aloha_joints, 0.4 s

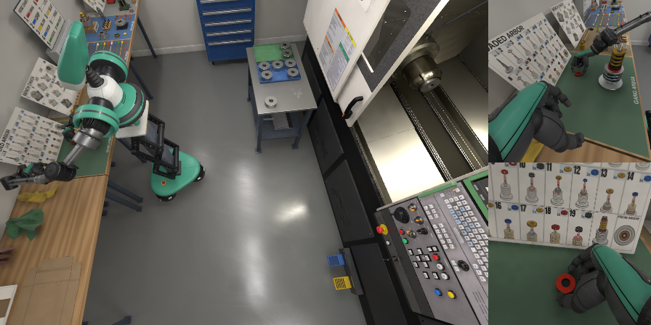R joints 34 22 -56 67 18 -32 76, 573 -58 17, 13 49 -86, 97 -26 0, 27, tips 15 18 124, 15 76 125, 7 44 74, -10 40 66, -21 39 60. L joints 66 50 -74 58 125 -78 -48, 497 273 202, -41 -28 -87, -57 82 1, 35, tips 15 -13 125, 15 -81 125, 7 -44 74, -10 -41 66, -21 -39 60. Torso joints 431. Base. Camera -684 943 1361, -4 -43 -90, -99 13 -2
[1.152, 0.874, -1.283, 1.005, 2.181, -1.355, -0.841, 0.36, 0.015, -0.013, 0.125, 0.015, -0.081, 0.125, 0.007, -0.044, 0.074, -0.010, -0.041, 0.066, -0.021, -0.039, 0.060, 0.591, 0.379, -0.981, 1.172, 0.311, -0.565, 1.327, 0.28, 0.015, 0.018, 0.124, 0.015, 0.076, 0.125, 0.007, 0.044, 0.074, -0.010, 0.040, 0.066, -0.021, 0.039, 0.060, 0.431, 0.000, 0.000, 0.000]

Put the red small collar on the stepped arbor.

[1.152, 0.873, -1.283, 1.004, 2.181, -1.355, -0.841, 0.36, 0.015, -0.013, 0.125, 0.015, -0.081, 0.125, 0.007, -0.044, 0.074, -0.010, -0.041, 0.066, -0.021, -0.039, 0.060, 0.591, 0.379, -0.981, 1.172, 0.311, -0.566, 1.327, 0.15, 0.015, 0.026, 0.124, 0.016, 0.069, 0.124, 0.007, 0.044, 0.074, -0.010, 0.040, 0.066, -0.021, 0.039, 0.060, 0.431, 0.000, 0.000, 0.000]
